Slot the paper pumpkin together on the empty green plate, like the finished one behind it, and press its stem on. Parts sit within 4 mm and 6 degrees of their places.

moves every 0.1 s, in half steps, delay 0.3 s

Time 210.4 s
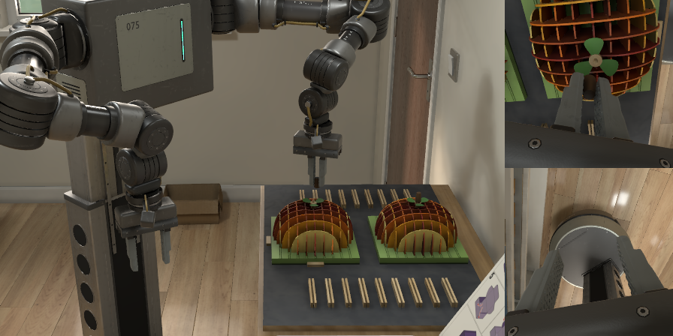C523 R444683549500600500409500458054e405589511 L534683644500600500406500533013e569587687

hold
hold
L498508498
L498518498
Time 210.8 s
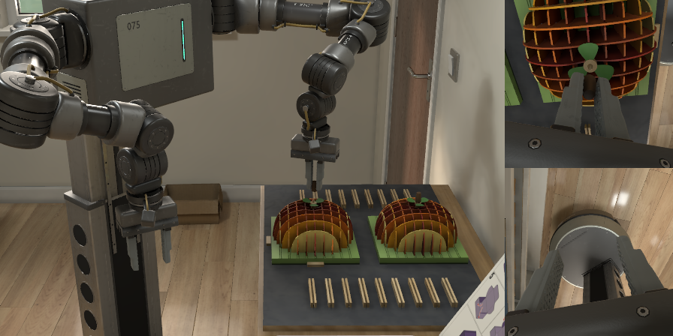C523 R445682549500600500409500458054e405589511 L533685643500600500406500533013e569589685

L500522498
L500520498
L500518500
L498514500
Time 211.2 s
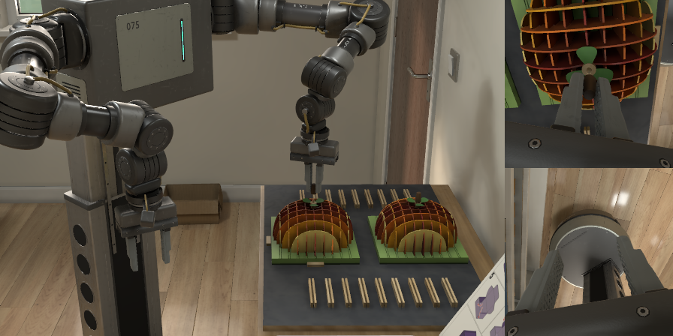C523 R445683549500600500409500458054e405589511 L533687643500600500406500533013e569591684

L500508500
L500508500
L500506500
L500504500
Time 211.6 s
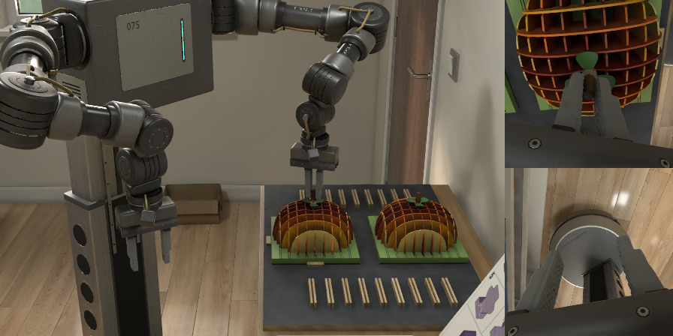C523 R445683549500600500409500458054e405589511 L533690643500600500406500533013e568594684

L500502500
hold
hold
hold
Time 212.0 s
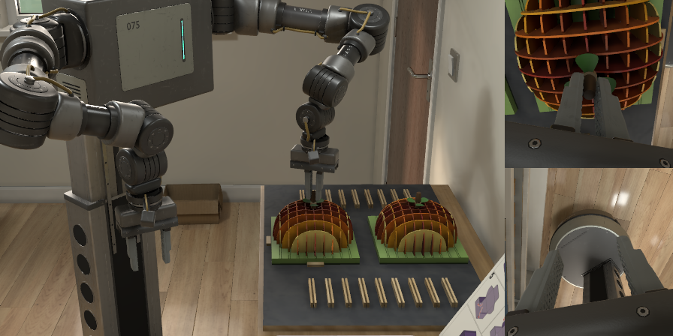C523 R445682549500600500409500458054e405589511 L533691643500600500406500533013e568595684

L500502500
L500504500
L500506500
L500506500
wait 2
